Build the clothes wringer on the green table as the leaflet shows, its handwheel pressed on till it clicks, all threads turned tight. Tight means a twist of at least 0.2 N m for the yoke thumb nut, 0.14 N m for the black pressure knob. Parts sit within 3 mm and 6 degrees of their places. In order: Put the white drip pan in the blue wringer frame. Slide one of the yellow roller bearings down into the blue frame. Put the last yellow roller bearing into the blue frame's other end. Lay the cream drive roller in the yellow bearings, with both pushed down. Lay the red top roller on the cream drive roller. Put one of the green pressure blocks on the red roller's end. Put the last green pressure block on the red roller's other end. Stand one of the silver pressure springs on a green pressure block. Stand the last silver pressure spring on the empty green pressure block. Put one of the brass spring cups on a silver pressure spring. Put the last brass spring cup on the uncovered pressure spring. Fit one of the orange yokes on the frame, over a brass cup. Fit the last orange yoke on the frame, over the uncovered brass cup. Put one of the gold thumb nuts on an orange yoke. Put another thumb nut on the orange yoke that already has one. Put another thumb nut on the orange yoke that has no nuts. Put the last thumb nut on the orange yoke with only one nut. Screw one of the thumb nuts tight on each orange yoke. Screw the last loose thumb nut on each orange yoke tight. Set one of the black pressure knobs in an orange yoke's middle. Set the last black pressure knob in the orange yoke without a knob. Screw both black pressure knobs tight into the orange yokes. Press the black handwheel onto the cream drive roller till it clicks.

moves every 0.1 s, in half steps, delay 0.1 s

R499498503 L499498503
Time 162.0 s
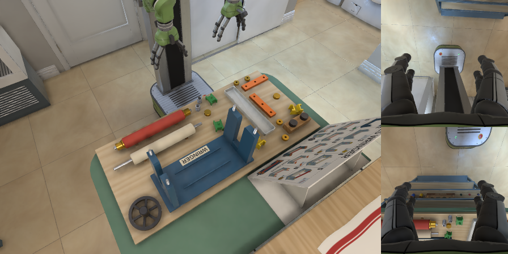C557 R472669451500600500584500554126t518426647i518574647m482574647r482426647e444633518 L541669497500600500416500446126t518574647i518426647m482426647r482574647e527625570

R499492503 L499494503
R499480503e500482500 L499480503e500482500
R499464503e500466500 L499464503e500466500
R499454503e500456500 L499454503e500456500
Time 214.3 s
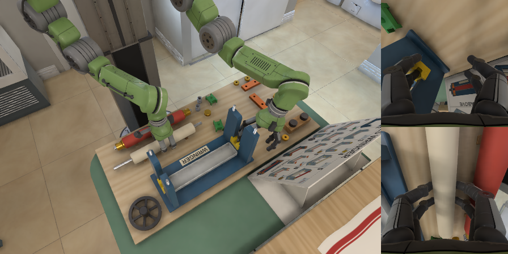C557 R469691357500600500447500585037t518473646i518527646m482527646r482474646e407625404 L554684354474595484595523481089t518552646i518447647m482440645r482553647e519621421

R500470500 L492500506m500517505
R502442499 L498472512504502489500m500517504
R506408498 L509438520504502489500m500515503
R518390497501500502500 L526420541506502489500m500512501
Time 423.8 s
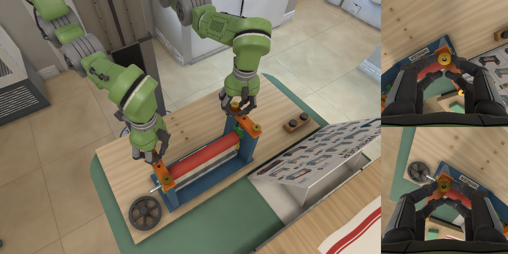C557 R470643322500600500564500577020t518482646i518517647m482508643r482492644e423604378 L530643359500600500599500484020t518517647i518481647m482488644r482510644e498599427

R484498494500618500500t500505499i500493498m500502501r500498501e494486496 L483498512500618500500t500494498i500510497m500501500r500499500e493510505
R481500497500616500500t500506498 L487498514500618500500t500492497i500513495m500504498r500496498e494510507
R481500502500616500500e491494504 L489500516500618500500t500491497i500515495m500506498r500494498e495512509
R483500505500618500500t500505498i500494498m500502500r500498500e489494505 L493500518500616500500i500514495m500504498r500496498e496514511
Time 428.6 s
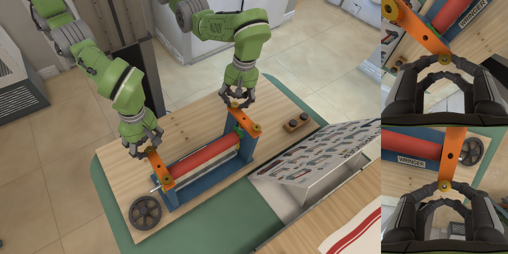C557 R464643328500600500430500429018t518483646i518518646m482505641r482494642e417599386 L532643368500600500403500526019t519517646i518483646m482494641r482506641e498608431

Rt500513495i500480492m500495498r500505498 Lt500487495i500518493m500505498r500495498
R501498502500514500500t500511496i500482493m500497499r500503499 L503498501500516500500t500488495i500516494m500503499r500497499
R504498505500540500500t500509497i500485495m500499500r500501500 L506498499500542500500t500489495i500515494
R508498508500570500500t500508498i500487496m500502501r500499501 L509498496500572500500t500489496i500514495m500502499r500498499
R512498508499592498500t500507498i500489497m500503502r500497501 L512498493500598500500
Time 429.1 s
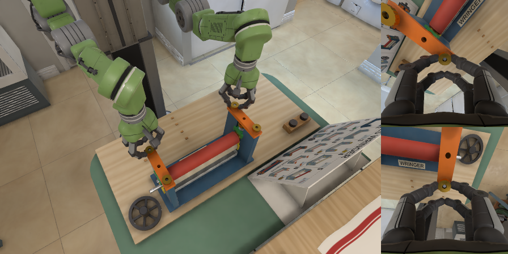C557 R464643328500600500417500444019t518483646i518518647m482506642r482493643e418600386 L533643368500600501411500545019t519518646i518483646m482494642r482506642e498606431

R516498506500606500500t500506498i500491497m500504502r500496501 L512498488498612501500
R516498502500610500500t500504499i500492498m500505502r500495502e518530486 L510498487498616501500e505472491
R517500499500610500500t500503499i500494498m500505502r500495502e518522486 L504498485500616500500
R515500496500610500500m500505501r500495502e515502489 L502498484500616500500e503484488
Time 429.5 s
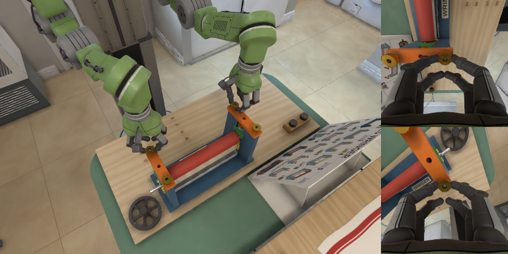C557 R468643329500600500402500518020t518483647i518519647m482511644r482489644e420605384 L535643365500600500471500596019t519518646i518483646m482493642r482507642e499601429

R513498494500612500500t500502499i500495498m500504501r500496501e511490491 L497498484498616501500t500489496i500513495m500502499r500498499e504502489
R511500491500612500500e510492489 L494498485498618501500t500490496m500501500r500499500e503508492
R509500490500610500500i500494498m500501500r500499500 L490498487500618500500i500512495e500488489
R505498487500610500500t500506498i500490497m500496499r500504499 L488498488500616500500e497482493
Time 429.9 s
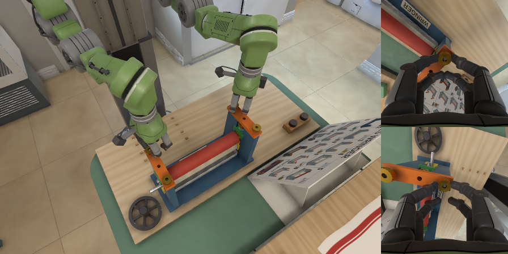C557 R471643327500600500445500583021t518482647i518519647m482515646r482485646e423604382 L535643361500600500554500584019t519518646i518483646m482493642r482507642e500600427

R503498486500610500500t500509497i500485495m500491497r500509497e510510487 L485498491500616500500e497492493
R500498485500612500500t500511496i500483494m500489496r500511496e505500491 L482498495500616500500e496502495
R496498486500612500500i500485495m500493497r500507497e503494492 L482498499500618500500e495502498
R492498486500610500500t501508497i500488496m500499500r500501500e501494493 L481498502500618500500e494504501
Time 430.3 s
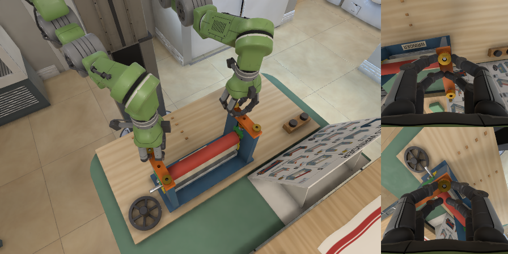C557 R471643323500600500523500597019t518483647i518518647m482507643r482493643e424605379 L531643359500600501599500515019t519517646i518482646m482493642r482507642e498599427

R491498489500610500500t501506498i500491497m500504501r500496501e499484492 L481498506500618500500i500514495m500502499r500498499e494508502
R487498490500612500500t501505498i500493498m500505502r500495502 L482498510500616500500e494508507
R484498494500612500500t500504499i499494498m500506502r500494502e495494498 L486498513500616500500e495510509
R483498496500612500500i499495499m500505502e494492501 L487498516501616502500e495512509
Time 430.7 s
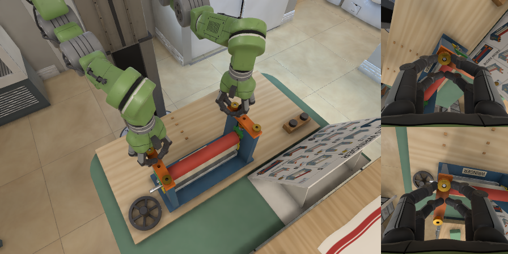C557 R469643320500600500586500551020t518482647i518518647m482510644r482489644e423603378 L528644360500600500576500435019t519517646i518482646m482493642r482507642e496601428

R483498501500612500500t500505498i499493498m500501500r500499500e493492503 L491498519501618502500t499490496i500516494m500503498r500497498e496510511
R482500503500612500500e493500503 L495498519500618500500t499488496i500518494m500505498r500495498e496510511
R485498504501600502500t500506498e494502502 L500498520500618500500e498506510
R487498506500584500500t501508497i499491497m500497499r500503499e494502502 L502498521500618500500e499504509
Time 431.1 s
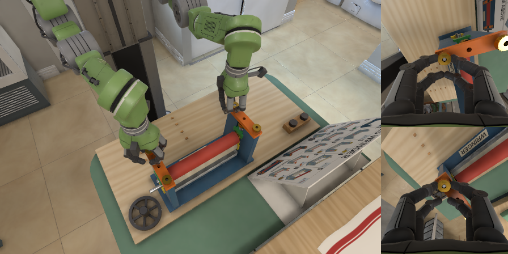C557 R466643320500600500596500473020t518482647i518518647m482512645r482487645e421603379 L526643363500600500501500400019t518517646i518482646m482494642r482506642e495603431

R491498504500558500500t500504499i500495499m500499500r500501500e497498503 L506498519500618500500i500516494m500504499r500496499e501506508
R495498504500528500500t500499500i500501500m500501500r500499500 L509498516500616500500t500489496i500514495m500502500r500498500e502504506
R499498503 L512498512500608500500t500491497i500512496m500499501r500500501e504498505
R501498502500502500500t500498500i500502500m500504501r500497501 L511498510500590500500t500493498i500509497m500498501r500502501
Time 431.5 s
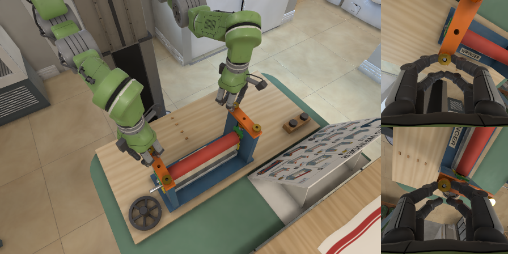C557 R464643321500600500581500442022t518481647i518519647m482512644r482488644e420603380 L528643367500600500426500433019t518517647i518482646m482493643r482507643e496604433

R501500502500498500500t500498500i500502500r500496501 L508498508500562500500t500496499i500505498m500499500r500501500
R501500502500492500500t500497500i500503500m500504501r500496501 L503498503500528500500t500499500i500501500m500501499r500499499
R501498502500490500500t500495500i500505500m500508501r500492501 L501496502500508500500t500500499i500499500m500500499r500500499
Rt500497500m500508501r500492501 L499494503500500500500t500501499i500498500m500499500r500501500
